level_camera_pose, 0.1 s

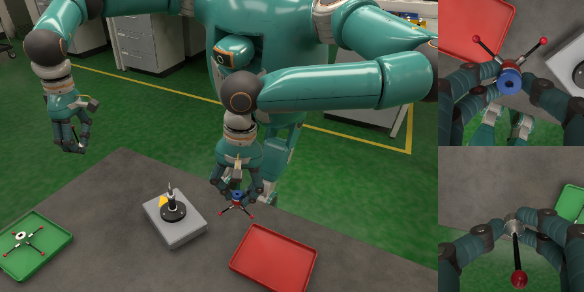R -342 407 567, 0 100 0, -20 0 -98, 10, tips 0 -14 145, 12 13 146, -12 13 146. L 35 440 427, -1 100 -1, -99 -1 15, 14, tips 0 16 145, 12 -18 146, -12 -12 146. Base. Camera 613, 0 59 81, 100 1 0
R414602392500600500480500402010t500500500i500500500m500500500 L509610357499600499401499515014t500500500i500500500m500500500 B500500500

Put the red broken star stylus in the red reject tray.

R414602392500600500480500402000t500510496i500493497m500493497 L521612351499600499401500516000t500488496i500509497m500508497
